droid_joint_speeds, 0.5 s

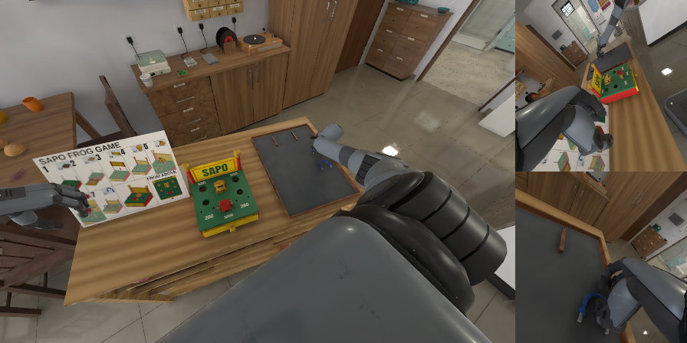R joints 16 53 -30 45 35 -29 54, 507 -684 872, -1 -1 -100, 68 -73 0, 7, tips 17 30 108, 25 63 108, 6 44 75, -13 40 67. L joints 31 75 -27 110 109 -71 -48, 515 256 1157, -2 0 -100, -17 98 0, 35, tips 17 -21 123, 26 -72 125, 6 -73 124, -15 -73 121. Torso joints 852. Base. Head -33 54. Camera 111 -40 1597, 49 -32 -81, -55 -84 0

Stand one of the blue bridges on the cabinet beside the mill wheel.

[0.04, -0.04, -0.02, -0.10, 0.01, 0.04, -0.03, 0.93, 0.000, 0.000, 0.000, 0.000, 0.000, 0.000, 0.000, 0.000, 0.000, 0.000, 0.000, 0.000, 0.00, 0.00, 0.00, 0.00, 0.00, 0.00, 0.00, 0.64, 0.000, 0.000, 0.000, 0.000, 0.000, 0.000, 0.000, 0.000, 0.000, 0.000, 0.000, 0.000, 0.000, 0.000, 0.000, 0.000, 0.00, 0.00]
